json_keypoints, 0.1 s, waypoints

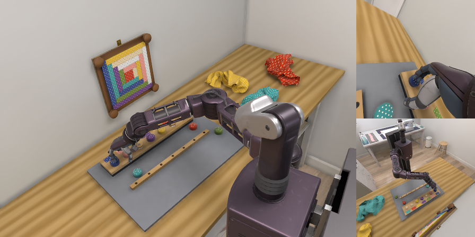R 625 -83 76, 2 1 -100, 92 38 2, 48, tips 12 9 104, 20 69 105, 5 69 105, -8 34 52, -18 33 48. Base. Camera -37 399 881, 47 -62 -63, -83 -55 -9
{"arm": {"points": [623.0, -84.9, 196.5, 593.7, -96.3, 75.8, 656.1, -70.3, 77.2], "thumb": [12.5, 9.1, 104.3], "index": [19.9, 69.0, 105.4], "middle": [5.1, 69.5, 105.0], "ring": [-8.4, 33.7, 51.6], "little": [-17.8, 33.3, 48.0]}, "base": [0.0, 0.0, 0.000]}

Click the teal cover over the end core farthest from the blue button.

{"arm": {"points": [567.0, -91.3, 174.0, 541.4, -111.7, 53.7, 594.2, -70.5, 54.2], "thumb": [12.5, 8.9, 104.3], "index": [19.8, 68.8, 105.4], "middle": [5.7, 69.4, 105.0], "ring": [-8.4, 34.5, 55.2], "little": [-17.6, 32.4, 49.4]}, "base": [0.2, 0.4, 0.000]}
